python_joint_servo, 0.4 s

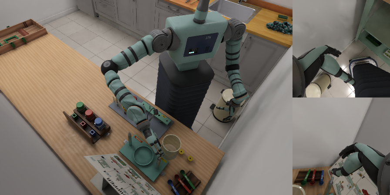R joints 14 75 -23 101 52 -17 61, 527 -386 1125, 49 42 -77, 87 -19 45, 46, tips 12 10 104, 17 69 105, 3 68 105. L joints 4 19 -22 106 65 -118 101, 308 153 878, -48 -43 -77, -70 -35 63, 81, tips 13 10 103, 18 -89 104, 3 -90 105. Torso joints 407. Base. Camera 813 -553 1896, -60 19 -78, 28 96 2
right.servo_j([0.236, 1.316, -0.397, 1.770, 0.909, -0.296, 1.072])
right.gripper.move(0.046)
right.move_thumb(0.012, 0.010, 0.104)
right.move_index(0.017, 0.069, 0.105)
right.move_middle(0.003, 0.068, 0.105)
left.servo_j([0.068, 0.339, -0.385, 1.857, 1.137, -2.055, 1.758])
left.gripper.move(0.081)
left.move_thumb(0.013, 0.010, 0.103)
left.move_index(0.018, -0.089, 0.104)
left.move_middle(0.003, -0.090, 0.105)
torso.move(0.407)
base.move(0.000, 0.000, 0.000)

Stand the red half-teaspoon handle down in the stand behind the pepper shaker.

right.servo_j([0.374, 0.959, -0.274, 1.707, 0.675, -0.902, 1.415])
left.move_middle(0.003, -0.089, 0.105)
